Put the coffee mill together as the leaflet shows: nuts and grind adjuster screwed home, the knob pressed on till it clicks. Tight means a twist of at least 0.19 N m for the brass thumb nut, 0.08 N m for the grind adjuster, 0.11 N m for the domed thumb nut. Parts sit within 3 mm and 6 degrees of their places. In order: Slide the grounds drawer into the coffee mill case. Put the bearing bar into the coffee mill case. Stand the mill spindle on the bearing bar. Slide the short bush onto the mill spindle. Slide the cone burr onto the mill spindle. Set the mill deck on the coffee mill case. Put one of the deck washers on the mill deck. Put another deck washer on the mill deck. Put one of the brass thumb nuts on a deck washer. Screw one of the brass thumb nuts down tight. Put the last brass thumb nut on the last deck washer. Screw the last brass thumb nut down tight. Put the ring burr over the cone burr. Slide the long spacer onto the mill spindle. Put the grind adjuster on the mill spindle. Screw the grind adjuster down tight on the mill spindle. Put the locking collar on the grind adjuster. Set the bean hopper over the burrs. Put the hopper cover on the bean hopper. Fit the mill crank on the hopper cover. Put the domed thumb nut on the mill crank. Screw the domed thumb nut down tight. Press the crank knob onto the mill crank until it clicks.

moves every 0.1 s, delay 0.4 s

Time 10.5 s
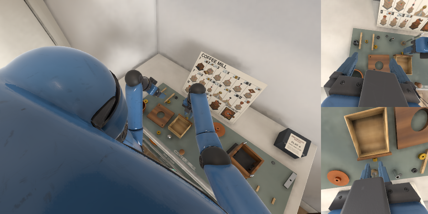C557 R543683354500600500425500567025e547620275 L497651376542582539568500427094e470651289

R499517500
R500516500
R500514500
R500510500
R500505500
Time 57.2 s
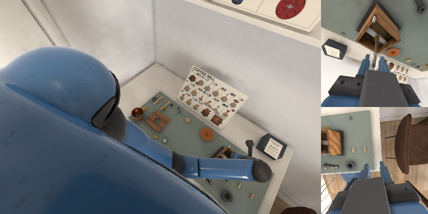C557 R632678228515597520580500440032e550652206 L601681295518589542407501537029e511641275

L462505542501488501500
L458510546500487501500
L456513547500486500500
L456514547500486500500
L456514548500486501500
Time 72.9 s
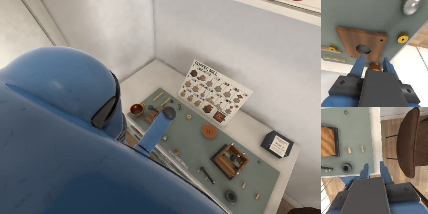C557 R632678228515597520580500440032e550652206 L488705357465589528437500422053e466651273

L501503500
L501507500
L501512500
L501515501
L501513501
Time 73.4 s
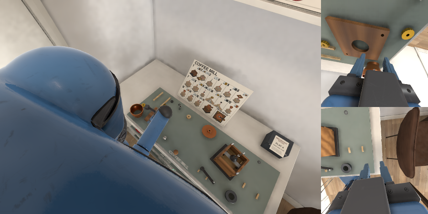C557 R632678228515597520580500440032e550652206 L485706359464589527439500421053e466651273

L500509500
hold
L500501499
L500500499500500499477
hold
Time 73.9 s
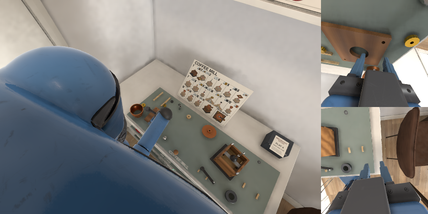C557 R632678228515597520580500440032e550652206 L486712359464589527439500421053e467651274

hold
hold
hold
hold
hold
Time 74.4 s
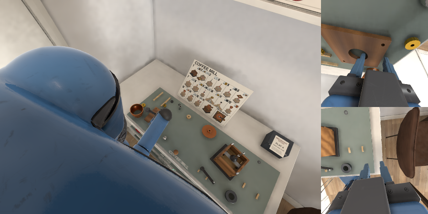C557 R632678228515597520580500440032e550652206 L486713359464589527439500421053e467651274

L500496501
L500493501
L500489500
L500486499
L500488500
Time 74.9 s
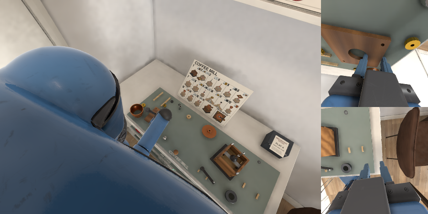C557 R632678228515597520580500440032e550652206 L486713359464589527439500421039e467651274

L500492500
L500495500
L500498500
hold
hold
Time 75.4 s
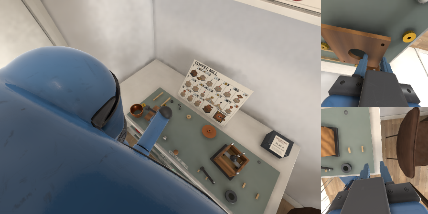C557 R632678228515597520580500440032e550652206 L486707359464589527439500421039e466651274

L502479504516500491500
L506456506530499482500
L511447499524494483500
L519449492511489485500
L533459485502481482500
L546467480497474478500
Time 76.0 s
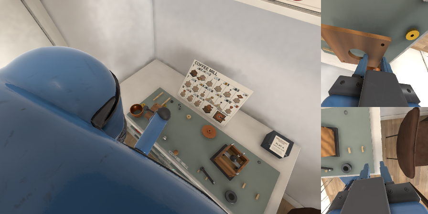C557 R632678228515597520580500440032e550652205 L486701359472587541440518422039e464651269

L554471476493471476500
L558473473490470474500
L559473471489470472500
L560472470488471471500
L561470470486473470500
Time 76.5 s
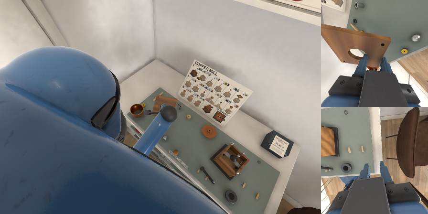C557 R632678228515597520580500440032e550652206 L507676351488589544489543410039e462651270

L561469472485474469500
L561472472481474472500
L560476470476476477500
L559480469472476483500
L558484469470475489500
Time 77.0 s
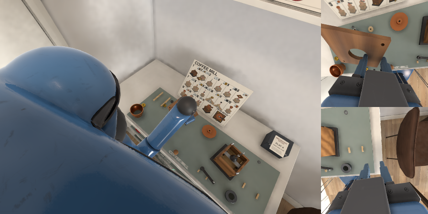C557 R632678228515597520580500440032e550652206 L540660336522595524554509416039e475651283

L557488469468473495500
L557490469467472499500
L557491470468471500500
L557492471470469500500
L556496472473468501500
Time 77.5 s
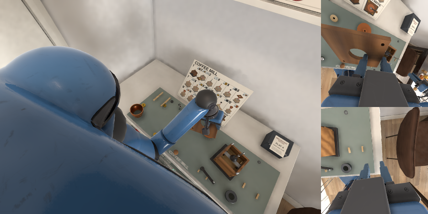C557 R632678228515597520580500440032e550652206 L572651319543590492582457463039e493647292

L554501474476468502500
L545512479481473504500
L532524485486480506500
L517536491491487508500
L505543496495494509500
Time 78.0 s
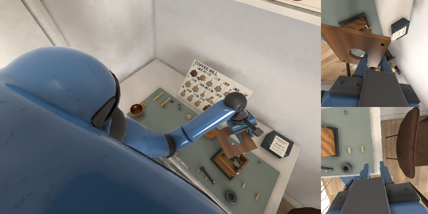C557 R632678228515597520580500440032e550652206 L604649304553581473582459539039e508641294

L499544499497498508500
L498541499497500508500
L497536499495500514500
L496528499494500519500
L497515499496500513500
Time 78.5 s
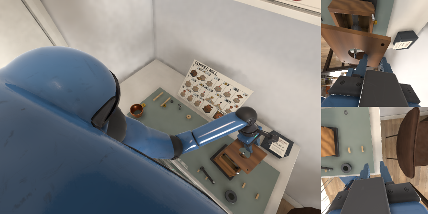C557 R632678228515597520580500440032e550652206 L612669299547584471576478561039e512640292

hold
hold
hold
hold
hold
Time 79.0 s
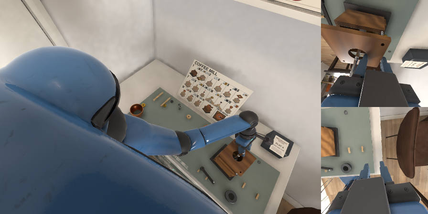C557 R632678228515597520580500440032e549652206 L611682299528589465579500561039e518635294

L500501500
L500502500
L500504500
L500505499499500501500
L499508499
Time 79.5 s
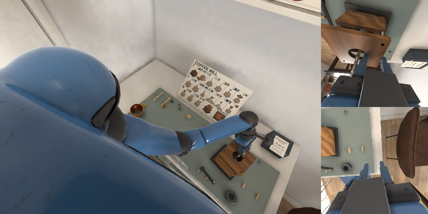C557 R632678228515597520580500440032e550652206 L611682299528589465579499561039e519635295

L500510500500500500500
L500511500
L500510500
L499507500
L500504500
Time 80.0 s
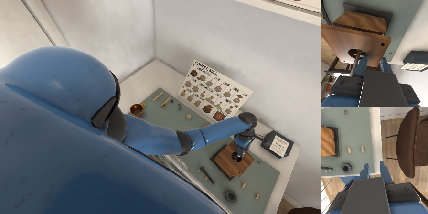C557 R632678228515597520580500440032e550652206 L611686298527589464579500561039e519635295

hold
hold
hold
hold
L499500500500500500510
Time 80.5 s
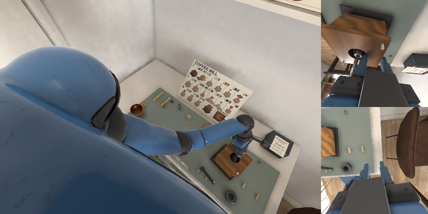C557 R632678228515597520580500440032e550652206 L611690299527589464579500561039e519635295

L499500500500500500505
hold
L500500500
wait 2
R501502504 L500498500
R502505511499498500500 L500495500
R506511523498495501500 L500485500500500499500
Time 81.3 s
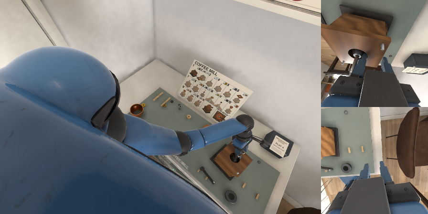C557 R632678228515597520580500440032e550652206 L611690299527589464579500561044e519635295

R510518538497493503500 L500469500501500498500
R513523548496491503500 L500456501501500497500
R514525553495490503500 L500449501501500496500
R514525554495490503500 L494453505503503496500
R514525554495490502500 L483464512505507497500
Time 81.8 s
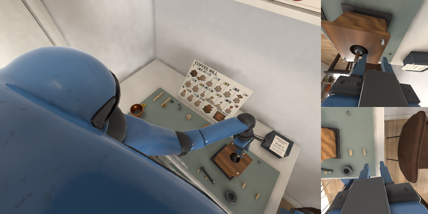C557 R635683239512598518584500445032e555651208 L611682299529589465579498561044e518635294

R514525555495490502500 L469479521508511499500
R515525555495490502500 L455494530512516500500
R514523552495490502500 L446505535515519500500
R513522549495491501500 L443509537517519500500
R511517539496493500500 L443510538519518499500
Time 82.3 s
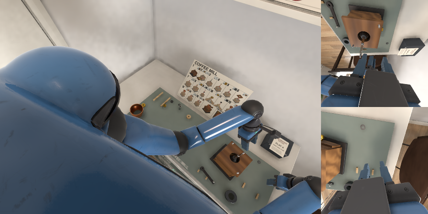C557 R643698269504600509593500462032e573647221 L603660304532590470584488553044e515637296

R507510525498495500500 L443511538520518499500
R504505512499497500500 L441510536519518501500
R501501504 L440510535518517503500
L440510534517516506500
R500500500501500500500 L439510533515516508500
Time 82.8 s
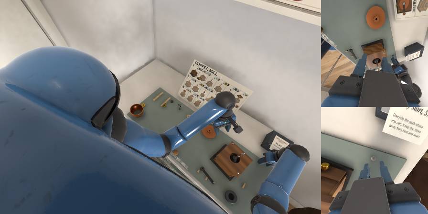C557 R649709291500600500597500477032e589635240 L573664324527596491596475515044e496646293

L438510532512517509500
L438511530511517509500
L438510528510517508500
R500499499 L436509527509518507500
L436510526508518506500
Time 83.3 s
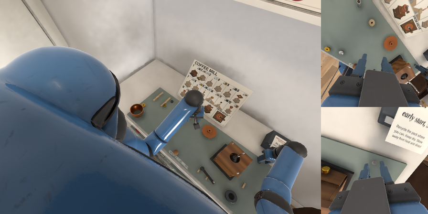C557 R649710293500600500597500478032e590633242 L539670343518598512596485477044e478651287

L437510524507518504500
L440510521506519503500
L444509519504518502500
L454508515501514500500
L469506510497510500500
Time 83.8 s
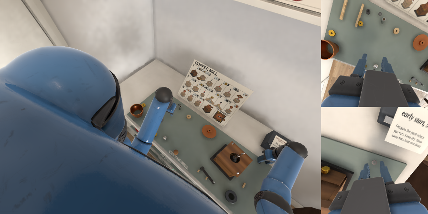C557 R649709293500600501597500478032e590634242 L508674356514597522585500448044e470652279

L483504505496506500500
L493501501
R500500500
hold
L500500500
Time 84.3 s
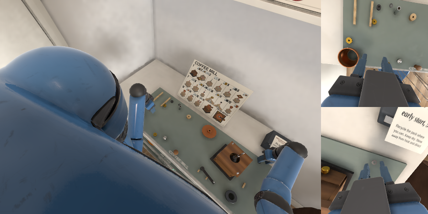C557 R649709293500600500597500478032e590634241 L484678363520596518568500427044e469652279

R500501500
R500504500
R500509499
R500513499
R499513499
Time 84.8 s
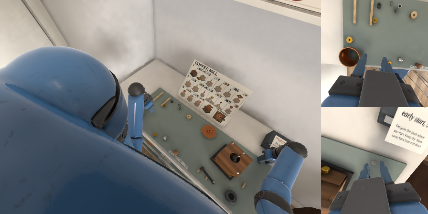C557 R649710293500600500597500478032e590634242 L483678363519597518568500427044e469652279

R500510499
R500506500
hold
hold
R499500500500500500481
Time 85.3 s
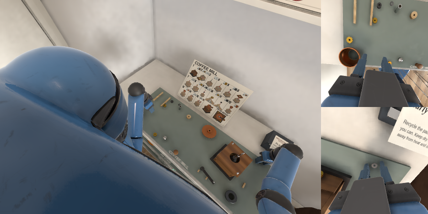C557 R649716292500600500597500478032e591632243 L483678363519597518568500427044e469652279

hold
R500500500
hold
hold
hold
hold
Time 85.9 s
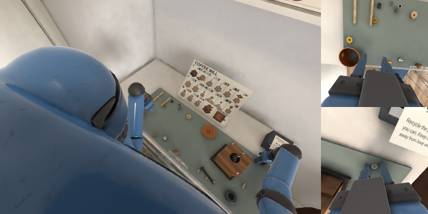C557 R649716292500600500598500478032e592632243 L483678363519597518568500427044e469652279

R500497500
R500493500500500500496
R500489500
R500487500
R500488500
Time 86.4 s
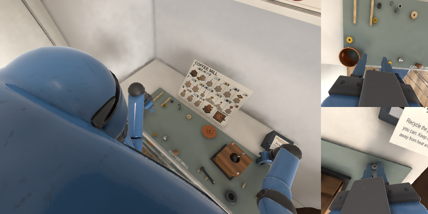C557 R649716293500600500597500478017e592632243 L483678363519597518568500427044e469652279

R500492500
hold
R500499499
hold
hold
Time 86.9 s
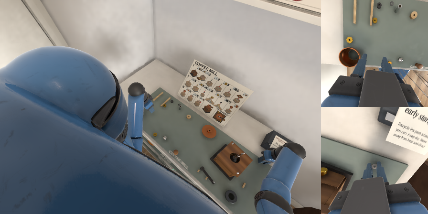C557 R649710293500600500597500478016e590634241 L483678363519597518568500427044e469652279

R495491502500499500500
R489480505500498500500
R482465508500496500500
R474453510499494500500
R466452514499492501500
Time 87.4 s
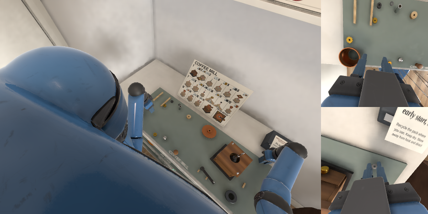C557 R649710292500600500598500478016e589634241 L483678363519597518568500427044e469652279

R460458517499491501500
R453471520499489501500
R447484522500488501500
R445492523500488500500
R447497522499488500500
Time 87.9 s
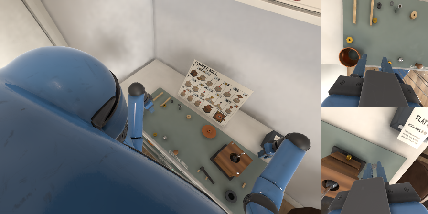C557 R635688298501600500599499489016e580639240 L483678363519597518568500427044e469652279

R461499517500491501500
R476500510500495501500
R489500504
hold
R500500500
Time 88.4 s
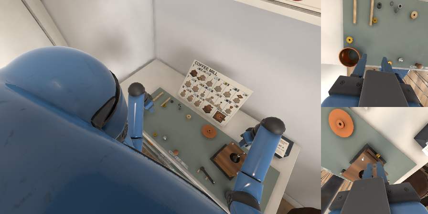C557 R607681310501600499599499511016e569642243 L483678363519597518568500427044e469652279

hold
R500500501500499500500
R500504500
R501508500
R501512500
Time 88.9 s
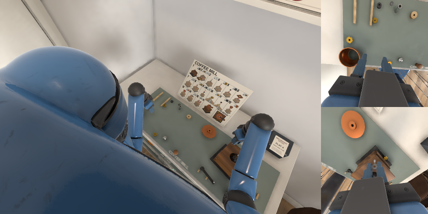C557 R603681312500600499599500513016e567642243 L483678363519597518568500427044e469652279

R501513500
R500513500
R500510500
R500507500
R500505500
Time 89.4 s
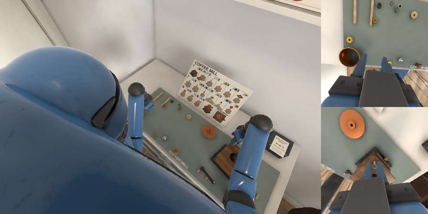C557 R603685312500600499599500514016e567642242 L483678363519597518568500427044e469652279

hold
hold
R501500501504500498512
R501499501507500497500 L501500501500500500487
R501496502507500497500 L507502504499500501500
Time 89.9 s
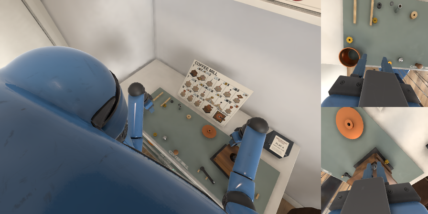C557 R603690312500600499599500514016e567642242 L483678363519597518568500427044e469652279

R502491501506501497500 L516505510498499502500
R503475497505502497500 L530510519497498503500
R505459491506503497500 L542514527496498505500
R507450484507504498500 L549515530496498505500
R508449477507506498500 L551515531496498505500
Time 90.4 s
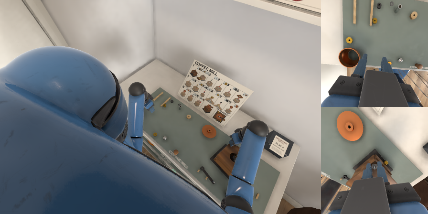C557 R603689313504600507599495514026e566644238 L485679364519597517568500426035e469652280

R510458472508507497500 L552515531495498505500
R512473468508508497500 L552515532495498504500
R515490459505511499500 L550515531495498504500
R517503449502513501500 L547515529496498504500
R519512442501515502500 L536517522497498503500
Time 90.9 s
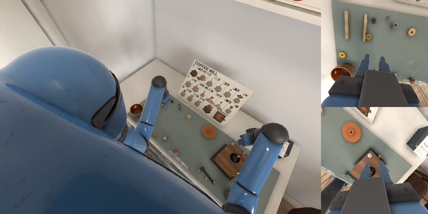C557 R607664304511597521599488504028e565647231 L510688380508599509571500429031e480647305

R520516439501516502500 L524520514498499502500
R520518437501516502500 L512526507
R520519437501516502500 L503529503
R520519437501516502500 L499524501
R520519438501516502500 L499515501
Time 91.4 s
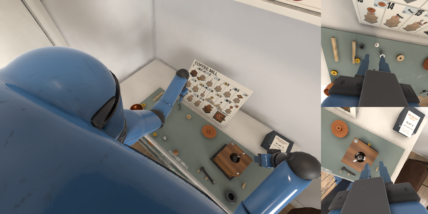C557 R616663277516595525597489479028e557651214 L534697395500600500573500432031e496633326

R519518441501515502500 L499507500
R517517447500514503500
R513513461500510504500
R507508476499506505500
R503504488499503503500
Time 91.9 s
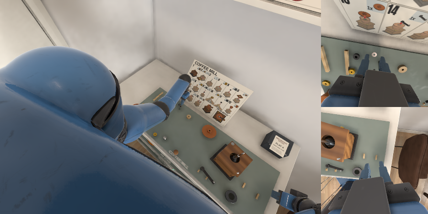C557 R628674243519595523587494451028e548652205 L537709396500600500573500432031e498630329

R501501496499501501500
hold
hold
L500503500
R500500500 L500507500
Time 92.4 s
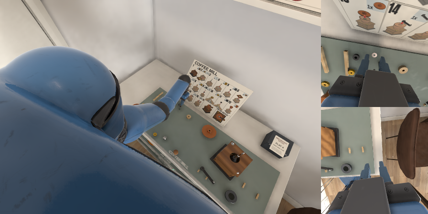C557 R632679228516596521580500440028e549652206 L536709396500600500573500432031e498630329

L500511500
L500514499
L500512500
L500507500
L500503500
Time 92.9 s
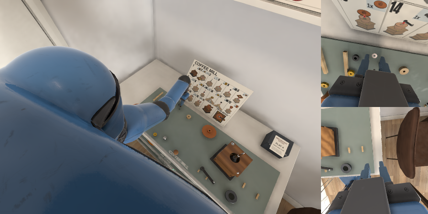C557 R632679228516597520580500440028e550652206 L536712396500600500573500432031e499629330

hold
L500500500
L500500500500499500480
hold
L500500500500500500500
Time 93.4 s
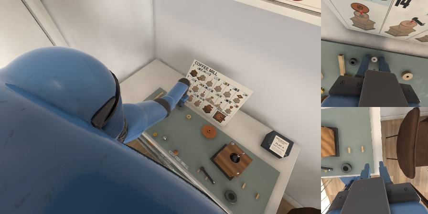C557 R632679228516597520580500440028e550652206 L536716396500600500573500432031e500628332

hold
hold
hold
hold
L500497500
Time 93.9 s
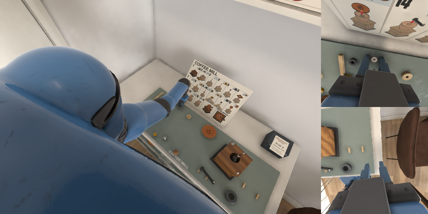C557 R632679228516597520580500440028e550652206 L536716396500600500574500432016e500628332

L500493500
L499489500
L499487499
L500489500
L500492500
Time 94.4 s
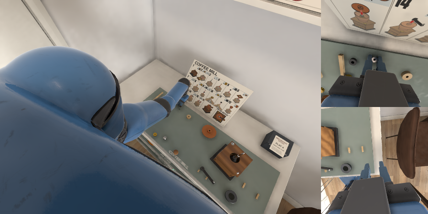C557 R632679228516597520580500440028e550652206 L536716396500600500574500432016e499628331

hold
hold
hold
hold
L500491500
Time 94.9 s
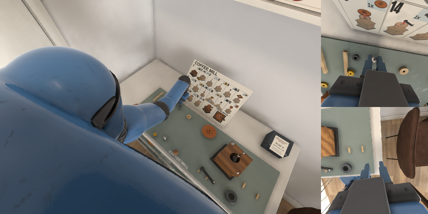C557 R632679228516597520580500440028e550652206 L536710396500600500574500432016e498630329

L501482499
L503475494500502500500
L506471487500504500500
L513473473499507500500
L520478460499511501500
L525480450500514501500
